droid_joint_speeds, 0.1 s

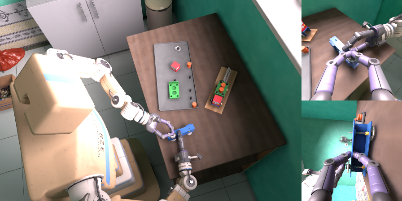R joints 42 23 -106 47 42 48 -109, 427 -56 52, 27 96 0, 2 -1 -100, 0, tips 0 -6 145, 0 7 146. L joints 33 19 -81 107 11 -52 130, 390 -45 79, 62 -55 -56, -66 -75 0, 0, tips 0 5 145, 0 -4 146. Torso joints 538. Base. Camera 222 -399 1257, 11 42 -90, 93 -37 -6

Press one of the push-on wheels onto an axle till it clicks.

[0.00, 0.00, 0.00, 0.00, 0.00, 0.00, 0.00, 1.00, 0.000, 0.000, 0.000, 0.000, 0.000, 0.000, 0.00, -0.01, 0.00, -0.01, 0.00, 0.01, 0.00, 1.00, 0.000, 0.000, 0.000, 0.000, 0.000, 0.000, 0.001, 0.000, 0.000, 0.00]
